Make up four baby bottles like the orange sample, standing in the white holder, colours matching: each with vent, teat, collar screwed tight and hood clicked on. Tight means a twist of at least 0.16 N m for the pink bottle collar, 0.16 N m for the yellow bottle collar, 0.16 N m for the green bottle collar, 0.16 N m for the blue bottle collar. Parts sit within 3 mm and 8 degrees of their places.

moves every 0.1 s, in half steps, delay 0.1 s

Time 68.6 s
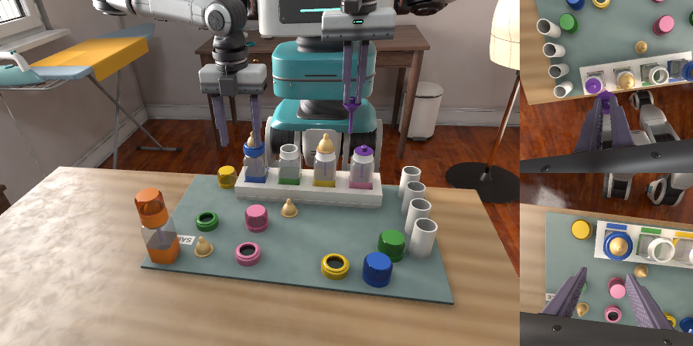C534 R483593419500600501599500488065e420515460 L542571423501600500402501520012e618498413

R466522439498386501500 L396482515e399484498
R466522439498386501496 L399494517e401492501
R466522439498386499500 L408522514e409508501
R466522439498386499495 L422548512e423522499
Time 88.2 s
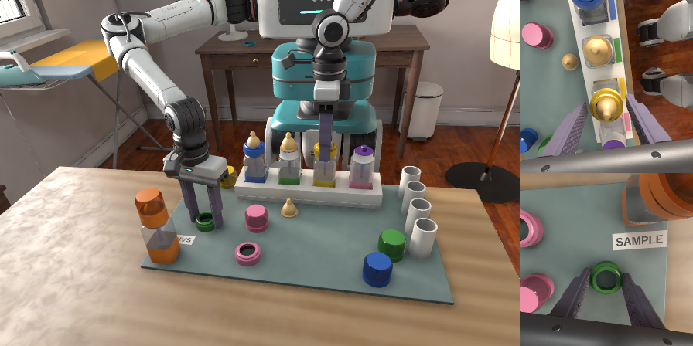C534 R460632402500600500409500541052e420538459 L532602424500600500520501598065e580477428

L500500500502500499460
L500500500500500500460
L500500500500500500460
L500500500500500500460
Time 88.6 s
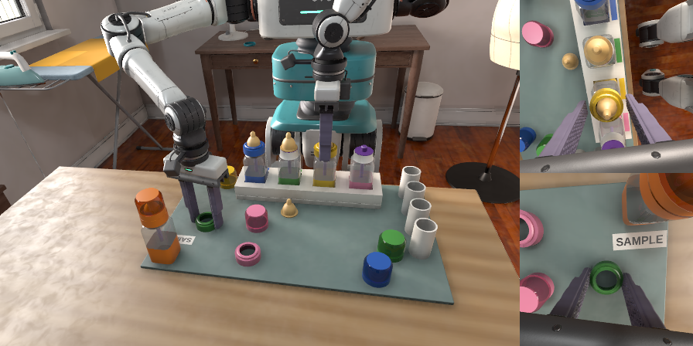C534 R460632402500600500409500541052e420538459 L532602424500600500519500598056e580477428

L500500500500500500490
L500500500500502500490
L500500500500524500490
L500500500500564500500
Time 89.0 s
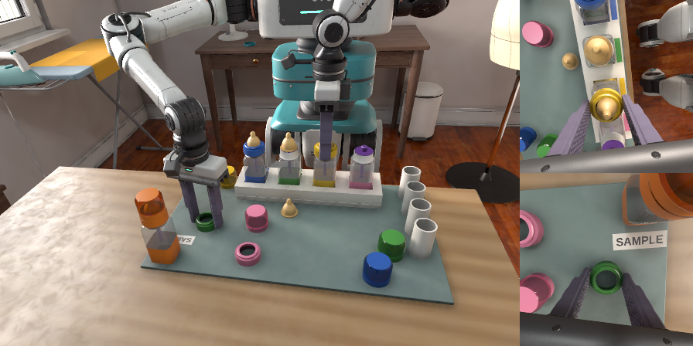C534 R460632402500600500409500541052e420538459 L532602424500600500520500598053e580477428

L500500500500594500500
L500500500500604500500
L500502500500604500500
L500502500500602500500
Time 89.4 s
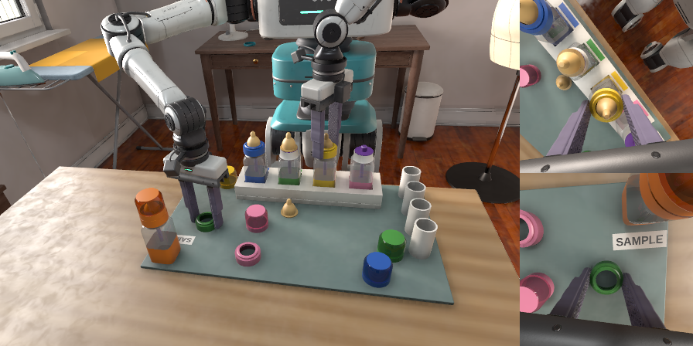C534 R460632402500600500409500541052e420538459 L532602424500600500573500568053e585482423

L500500500500602500500
L500500500500604500500
L500500500500604500500
L500500500498604501500
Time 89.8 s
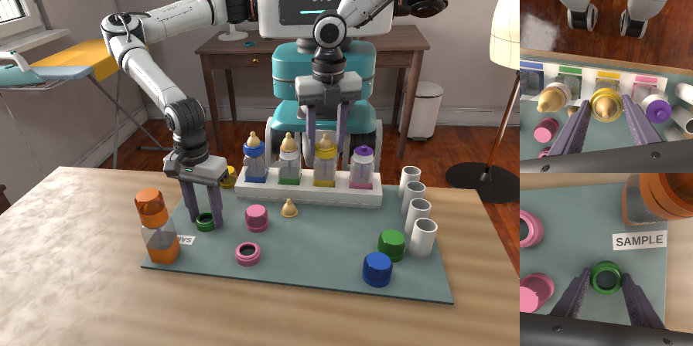C534 R460632402500600500409500541052e420538459 L532602424500600500600500497053e591489417

L500502500498602501500
L499502498500602500500
L499500498500604500500e511522488
L499500498500604500500
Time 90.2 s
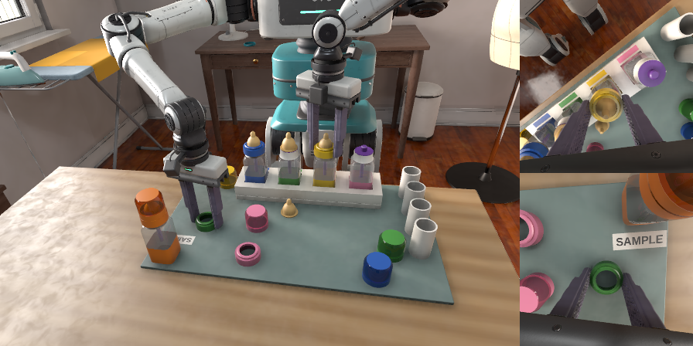C534 R460632402500600500409500541052e420538459 L532602424500600500569500428053e594495413

L500500500498604501500
L500500500499604502500
L499500498501604502500e509516493
L498502499500604500500
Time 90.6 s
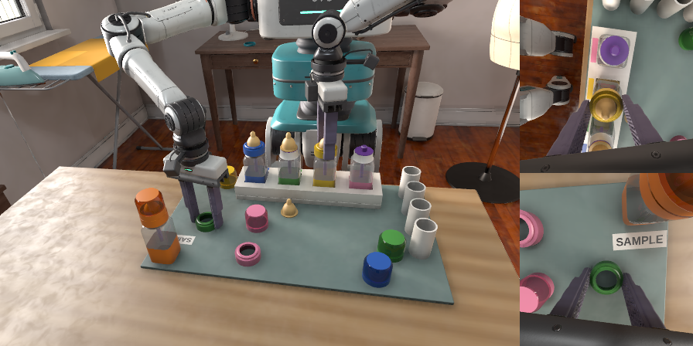C534 R460632402500600500409500541052e420538459 L532602424500600500498500400053e597500410

L498502501498604501500
L500500500498604501500
L500500500501602502500
L499500498501602502500e507514496
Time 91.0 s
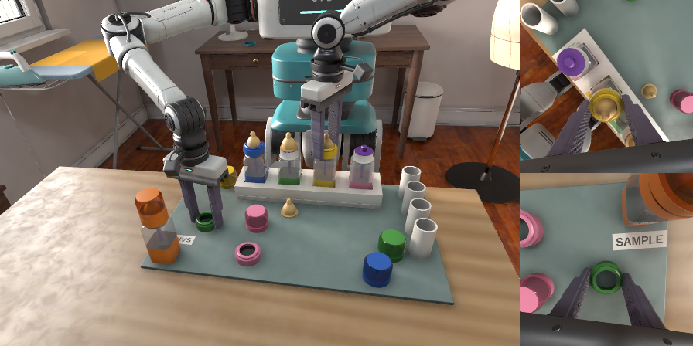C534 R460632402500600500409500541052e420538459 L532602424501600500427500431053e598504409

L498502501500604500500
L498500501500604500500
L498500501500604500500
L500500500501604502500e505512496
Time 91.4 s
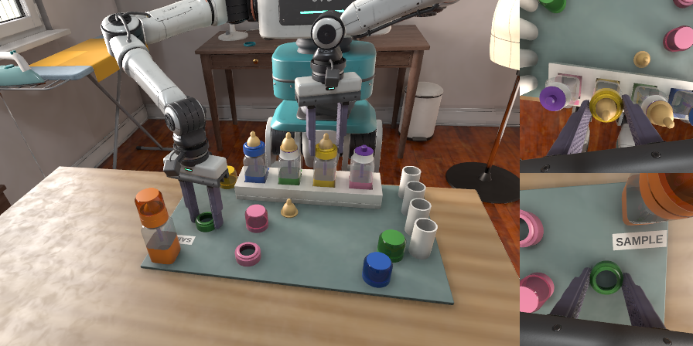C534 R460632402500600500409500541052e420538459 L532603424501600500400501502053e599508408

L500500500501604502500
L500502500500604500500
L498502501500604500500
L500500500500604500500e504508499
